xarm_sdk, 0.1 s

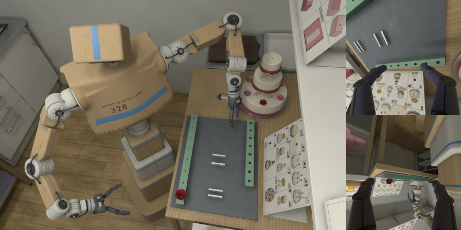R 314 -239 68, 11 86 -50, -99 13 0, 126, tips 0 -74 146, 0 74 147. L 287 436 187, 33 -12 -94, -54 79 -30, 76, tips 0 46 146, 0 -46 147. Base. Camera 863 -104 1322, -55 20 -81, 48 87 -11
right.set_servo_cartesian([314.2, -239.1, 68.2, -179.7, 60.0, -97.0])
right.set_gripper_position(850)
right.move_thumb(0.0, -74.4, 146.1)
right.move_index(0.0, 73.7, 146.7)
left.set_servo_cartesian([286.8, 436.2, 187.0, -162.4, 11.2, -142.1])
left.set_gripper_position(509)
left.move_thumb(0.0, 46.3, 146.3)
left.move_index(0.0, -45.8, 146.6)
base.move(0.0, 0.0, 0.0)

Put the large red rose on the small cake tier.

right.set_servo_cartesian([314.1, -239.1, 68.3, -179.7, 60.0, -97.0])
right.move_index(0.0, 73.6, 146.8)
left.set_servo_cartesian([310.8, 390.8, 172.6, -160.4, 11.8, -150.7])
left.set_gripper_position(510)
left.move_thumb(0.0, 46.2, 146.3)
left.move_index(0.0, -46.1, 146.6)
base.move(0.1, -0.1, 0.0)
